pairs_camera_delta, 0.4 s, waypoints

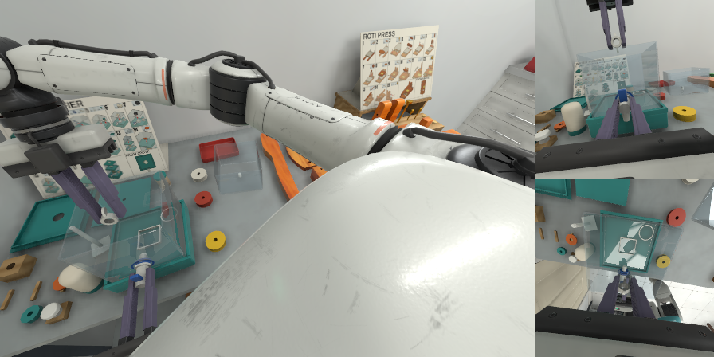R -317 69 387, 10 82 56, 93 -27 24, 25. L -287 225 441, -35 -70 62, 94 -26 23, 23. Base. Head -49 49. Camera 570, 0 -66 -75

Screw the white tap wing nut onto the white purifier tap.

R: position x=-1 y=+55 z=+63 rotation rx=-0.2 ry=+0.1 rz=+0.3 grip=-24 | L: position x=+0 y=+0 z=+0 rotation rx=+0.1 ry=+0.0 rz=+0.0 grip=-22 | base forward=+0 left=+0 turn_left=+0.0
